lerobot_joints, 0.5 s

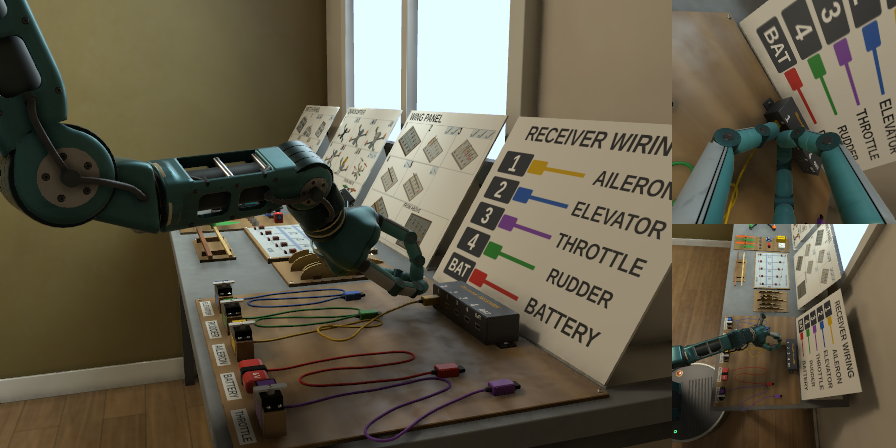R joints -12 12 81 26 -53 53, 621 111 54, 84 -12 -53, 15 -88 44, 4, tips 0 -16 152, 0 0 144, -13 8 152. Torso joints 711. Camera 176 -621 301, 40 90 -20, 91 -41 -1
{"j1.pos": -12.1, "j2.pos": 11.7, "j3.pos": 80.5, "j4.pos": 26.2, "j5.pos": -52.9, "j6.pos": 52.7, "grip.pos": 3, "thumb_x.pos": 0.0, "thumb_y.pos": -15.6, "thumb_z.pos": 151.7, "index_x.pos": -0.2, "index_y.pos": -0.1, "index_z.pos": 144.4, "middle_x.pos": -13.2, "middle_y.pos": 7.6, "middle_z.pos": 152.1, "t1.pos": 711.0}

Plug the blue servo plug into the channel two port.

{"j1.pos": -24.7, "j2.pos": 4.4, "j3.pos": 92.5, "j4.pos": 18.2, "j5.pos": -54.5, "j6.pos": 67.3, "grip.pos": 11, "thumb_x.pos": 0.0, "thumb_y.pos": -16.5, "thumb_z.pos": 152.6, "index_x.pos": 13.0, "index_y.pos": 7.7, "index_z.pos": 152.0, "middle_x.pos": -14.3, "middle_y.pos": 7.7, "middle_z.pos": 152.1, "t1.pos": 711.0}
